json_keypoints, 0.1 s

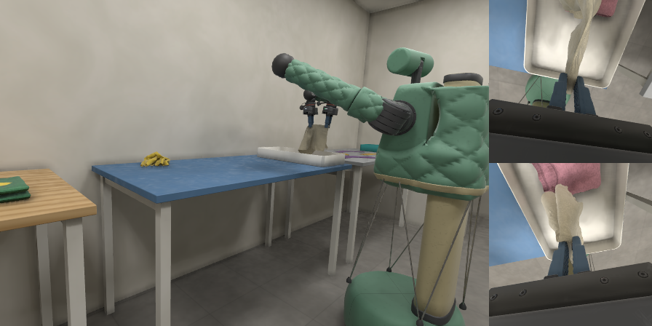R 681 -103 1047, -13 0 -99, 1 -100 0, 8. L 561 -104 1048, 12 0 -99, 1 -100 0, 13. Base. Camera -360 1497 1040, 71 -69 -14, -69 -73 4
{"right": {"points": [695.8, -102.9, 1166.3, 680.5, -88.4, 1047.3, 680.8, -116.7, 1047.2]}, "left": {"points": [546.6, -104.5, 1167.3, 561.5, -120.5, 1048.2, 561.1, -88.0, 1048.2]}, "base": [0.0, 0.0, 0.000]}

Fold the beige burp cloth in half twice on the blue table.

{"right": {"points": [695.9, -102.8, 1166.3, 680.7, -89.6, 1047.3, 681.0, -115.5, 1047.2]}, "left": {"points": [546.4, -104.4, 1167.4, 561.2, -117.4, 1048.2, 560.9, -91.1, 1048.3]}, "base": [0.0, -0.3, 0.000]}
